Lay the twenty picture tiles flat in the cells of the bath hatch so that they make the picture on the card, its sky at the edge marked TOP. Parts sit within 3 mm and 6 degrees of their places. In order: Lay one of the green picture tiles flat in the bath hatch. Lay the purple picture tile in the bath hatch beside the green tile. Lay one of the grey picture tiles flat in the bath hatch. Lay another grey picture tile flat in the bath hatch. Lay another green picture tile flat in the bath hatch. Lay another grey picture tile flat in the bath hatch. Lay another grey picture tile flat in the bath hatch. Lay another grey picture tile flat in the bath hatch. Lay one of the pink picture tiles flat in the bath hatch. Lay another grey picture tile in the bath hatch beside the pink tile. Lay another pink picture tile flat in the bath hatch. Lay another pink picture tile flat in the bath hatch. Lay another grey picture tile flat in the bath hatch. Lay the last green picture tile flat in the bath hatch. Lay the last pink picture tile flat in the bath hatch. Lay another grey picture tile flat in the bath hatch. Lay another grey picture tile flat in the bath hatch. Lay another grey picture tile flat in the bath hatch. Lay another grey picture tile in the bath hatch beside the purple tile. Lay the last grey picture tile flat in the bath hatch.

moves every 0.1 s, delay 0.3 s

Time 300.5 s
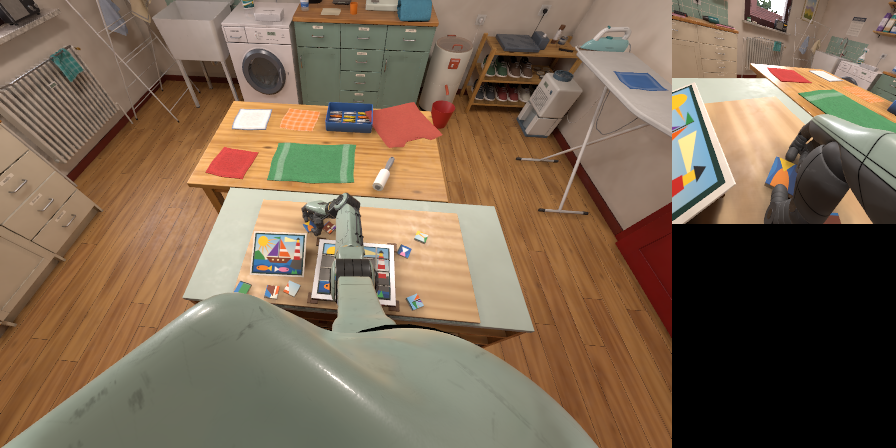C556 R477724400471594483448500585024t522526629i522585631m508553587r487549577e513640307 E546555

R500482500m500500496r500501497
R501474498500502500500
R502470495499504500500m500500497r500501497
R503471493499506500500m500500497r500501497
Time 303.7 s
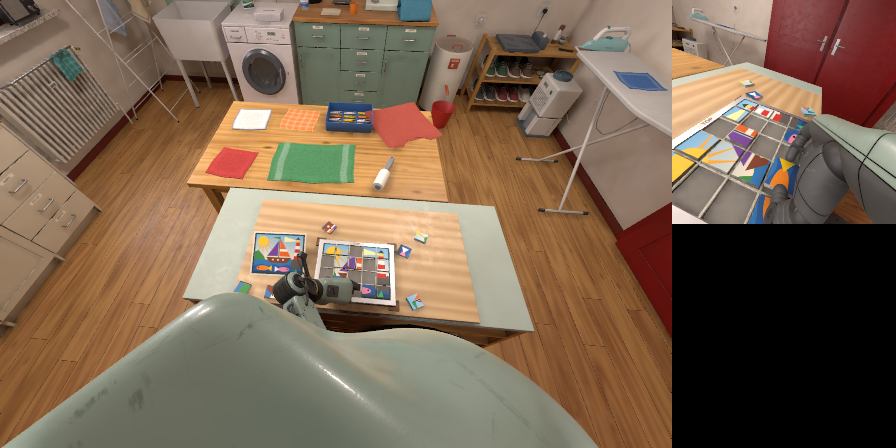C556 R507716332504594534599500489024t523526629i522585631m508554576r486551567e514665236 E546555

R500506500
R500507499
R500506500501499500500t500508497i501492497
R500504500t500503499i500497499
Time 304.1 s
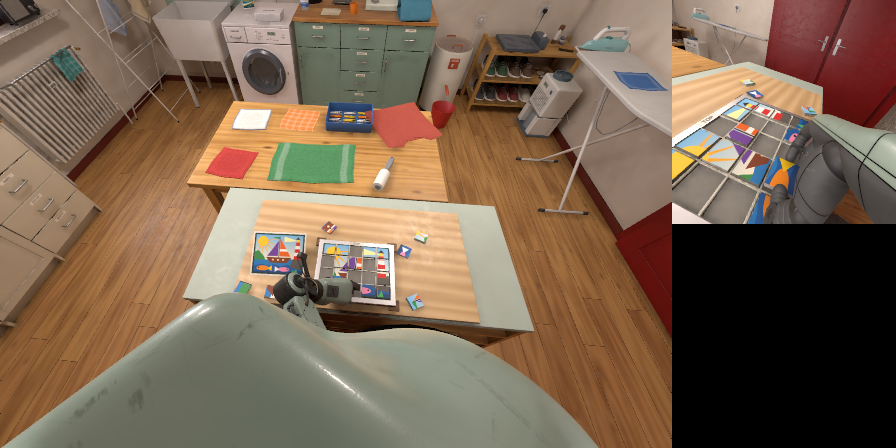C556 R507717332504594534600499490024t523526629i522585631m508554576r486551567e514665236 E546555

Rt500499500i500501500
R500500500
Rt500498500
Rt500497500i500503500m500499504r500499503
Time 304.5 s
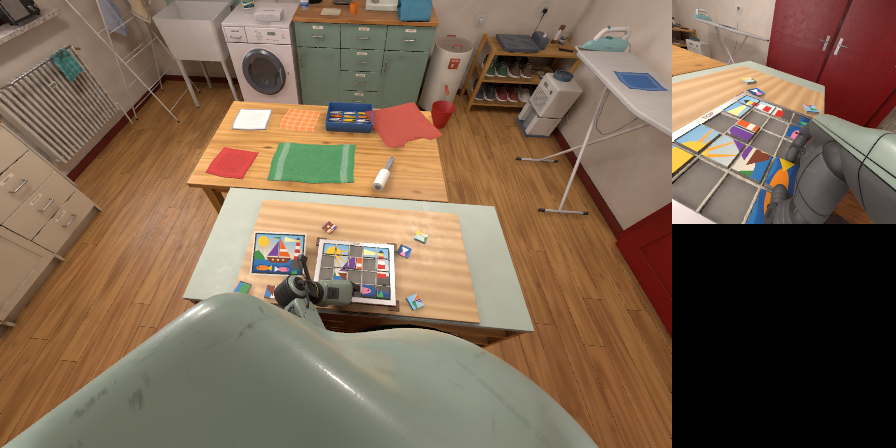C556 R507719332504594535600499491024t522526629i522585631m508554576r486551567e515665236 E546555

Rm500500507r501498507
Rt500499500m500500507r501497508
R500498500m500500507r500498508
R498495500m500499506
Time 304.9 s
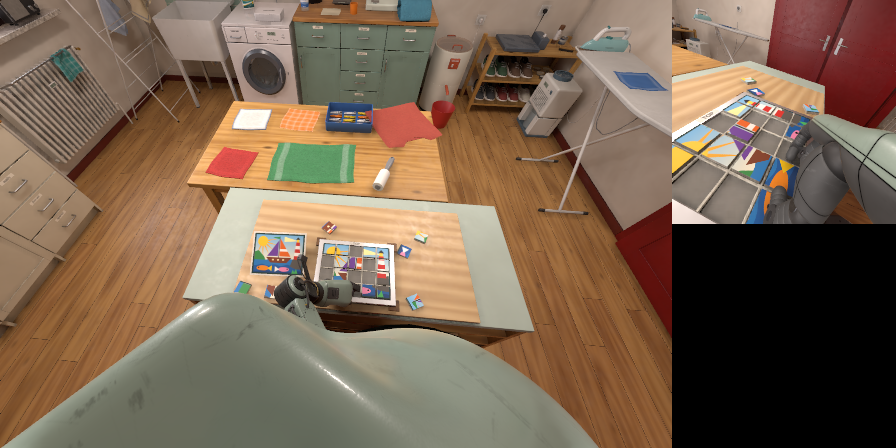C556 R507720332504594535600500491028t522524629i522587631m508553578r486551569e515665236 E546555

R492493501500497500500m500499505r500500503
R483491504500492500500
R470492506500486500500
R458494507500482500500r500500501
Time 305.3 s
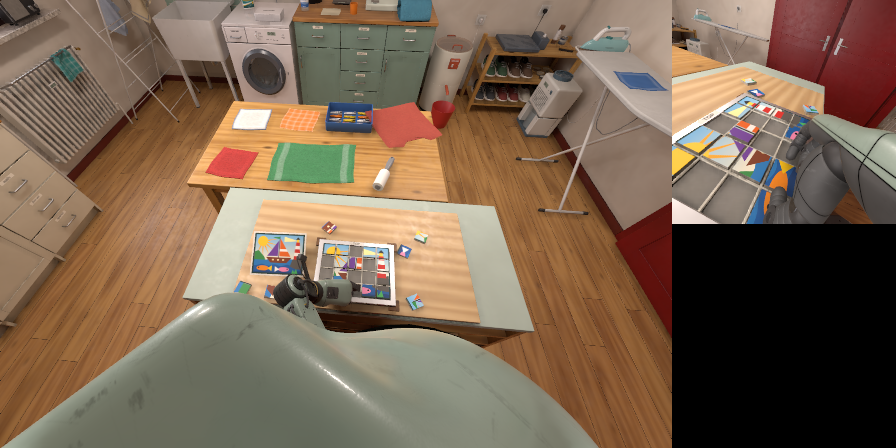C556 R506718332503594535600500492028t522523629i522589631m508553587r486548578e515665236 E546555

R451496507500480500500
R449499506499478500500
R449500504499477501500
R448500503500477501500
